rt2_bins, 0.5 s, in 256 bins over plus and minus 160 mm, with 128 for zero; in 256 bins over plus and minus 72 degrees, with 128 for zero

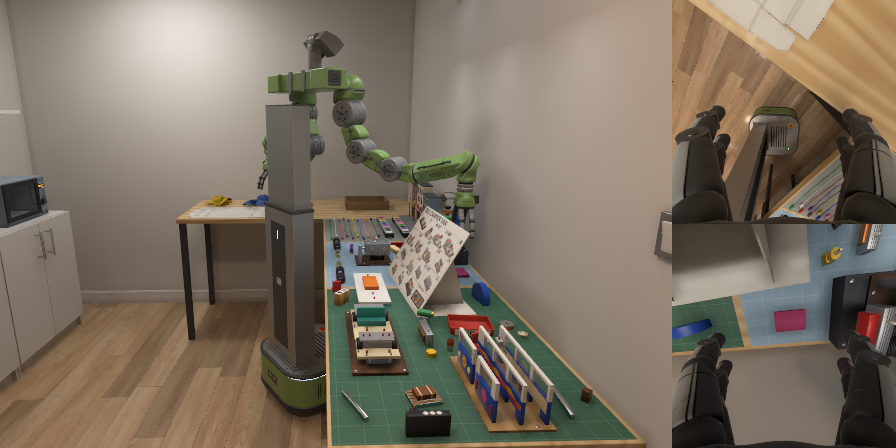R 251 -697 984, 0 1 -100, 59 81 0, 126, tips 18 -74 147, 18 73 147, -18 74 147, -18 -73 147. L 68 547 1006, 0 0 -100, 100 1 0, 126, tips 18 74 147, 18 -74 147, -18 -74 147, -18 74 147. Base. Camera -1065 -1783 1407, 55 80 -24, 83 -56 0

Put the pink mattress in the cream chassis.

0 131 134 99 128 128 134 0 128 128 128 128 128 128 128 128 128 128 128 128 128 128 128 128 128 128 0 128 128 128 128 128 128 128 128 128 128 128 128 128 128 128
